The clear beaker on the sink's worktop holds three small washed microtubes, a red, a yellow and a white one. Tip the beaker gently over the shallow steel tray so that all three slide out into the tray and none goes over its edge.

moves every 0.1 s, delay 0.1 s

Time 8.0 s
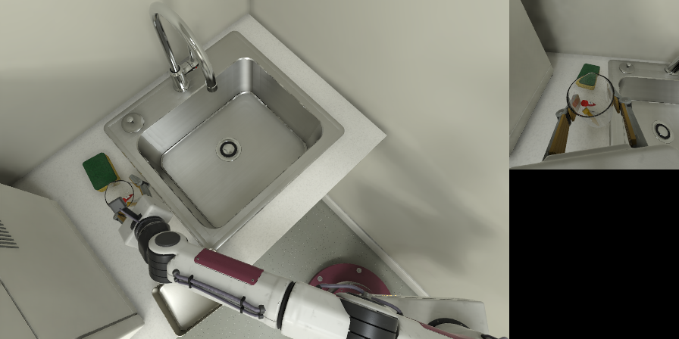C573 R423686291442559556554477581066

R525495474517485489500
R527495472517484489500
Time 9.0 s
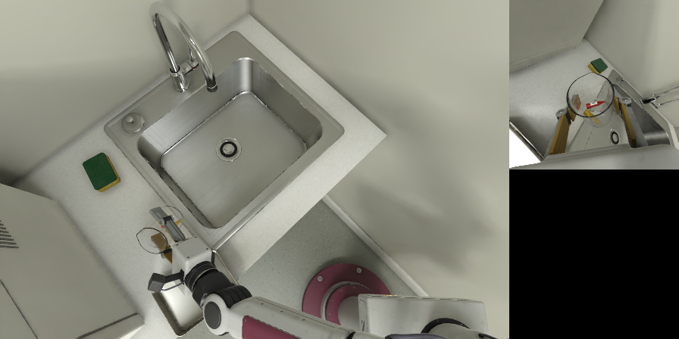C573 R446683269434548557509429570066

R531497476520486491500
R529497478520487491500
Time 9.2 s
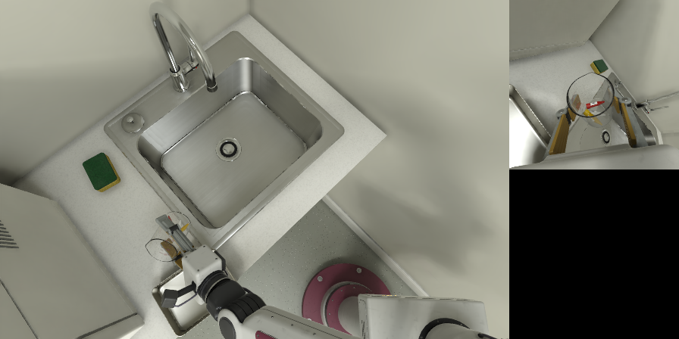C573 R452682265432545557501422562066

R525498480521487491500
R522498482521488491500
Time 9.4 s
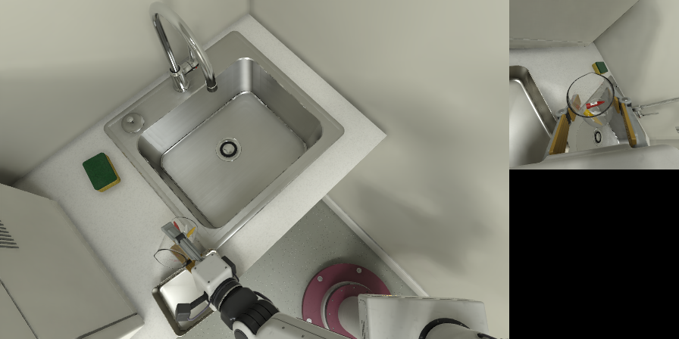C573 R457682261429541557490414550066

R518498484521488492500
R514498485521489492500
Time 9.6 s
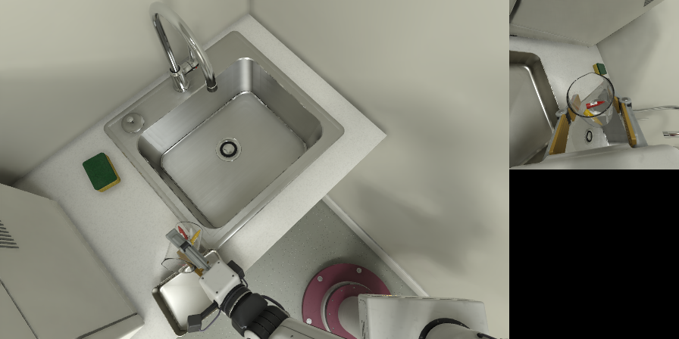C573 R460681259427539557485410542066

R509499488522489492500
R504499490523490492500
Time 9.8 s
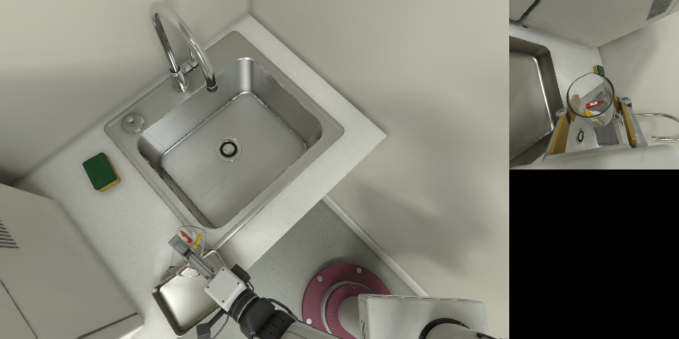C573 R462681257425535557479407530066

R500500493523490492500
R497500493523490492500
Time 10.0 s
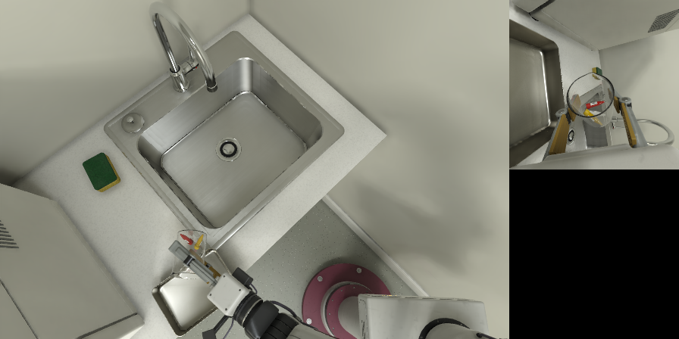C573 R463681255424531556473405517066

R497501493522490492500
R497502492522490492500
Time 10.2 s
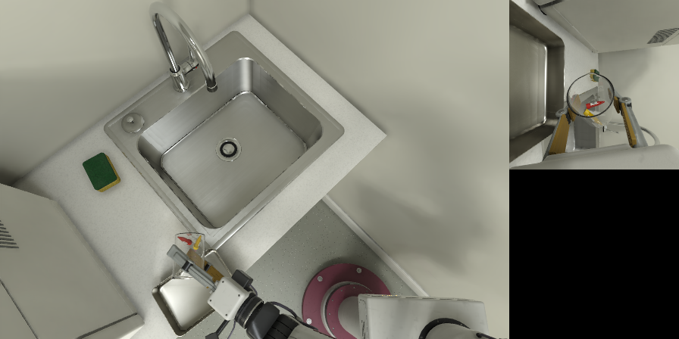C573 R462681254422528556469405503066

R497502492522490493500
R497502492522490493500
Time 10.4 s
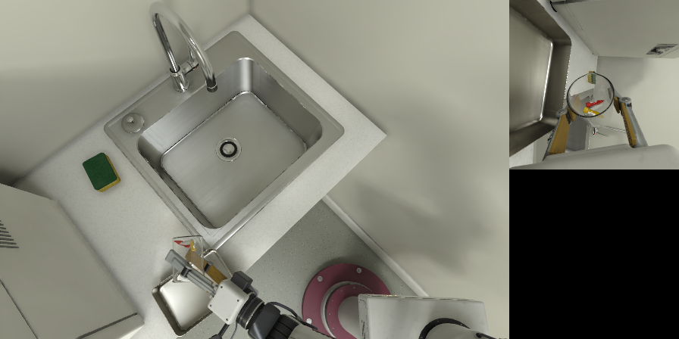C573 R462681253420525555465407490066

R498503492521491493500
R498503493520492493500
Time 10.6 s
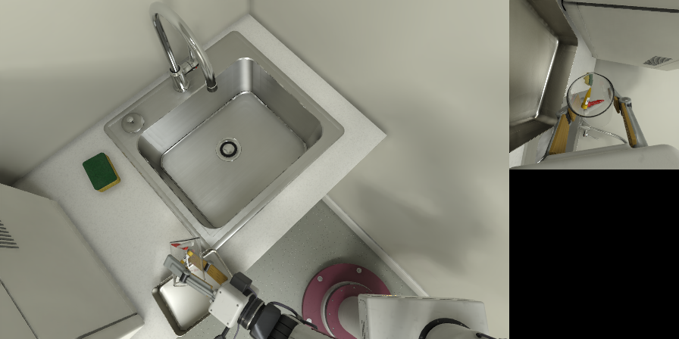C573 R461682252418521553462410477066

R499503493519492493500
R498502493518492494500
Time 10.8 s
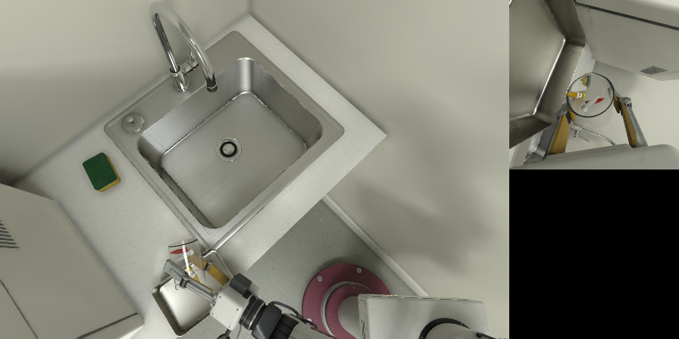C573 R461682251416518552460415465066

R499502493518492494500
R499502493518492494500
